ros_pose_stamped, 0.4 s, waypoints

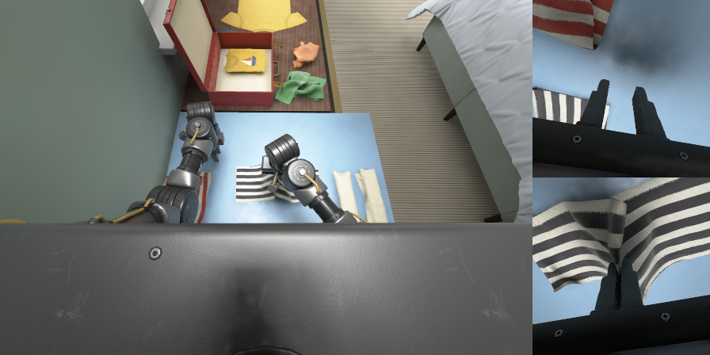R 436 -42 906, 13 0 -99, 5 100 1, 4. L 537 193 872, -13 -3 -99, 99 -2 -13, 30. Base. Head 0 66. Camera 110 0 1618, 41 0 -91, 0 -100 0
right_pose: {position: {x: 0.4363, y: -0.0424, z: 0.9064}, orientation: {x: 0.026, y: 0.998, z: 0.003, w: 0.063}}
right_gripper: {position: 0.0035}
left_pose: {position: {x: 0.5372, y: 0.1930, z: 0.8716}, orientation: {x: -0.711, y: -0.700, z: 0.060, w: 0.035}}
left_gripper: {position: 0.0299}
base: {forward: 0.0000, left: 0.0000, turn_left: 0.000}
head: {pan: -0.002, tilt: 1.153}

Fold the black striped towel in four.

right_pose: {position: {x: 0.4450, y: -0.0559, z: 0.9601}, orientation: {x: 0.083, y: 0.990, z: 0.011, w: 0.114}}
right_gripper: {position: 0.0055}
left_pose: {position: {x: 0.5370, y: 0.1930, z: 0.8715}, orientation: {x: -0.711, y: -0.700, z: 0.060, w: 0.035}}
base: {forward: -0.0001, left: 0.0000, turn_left: 0.000}
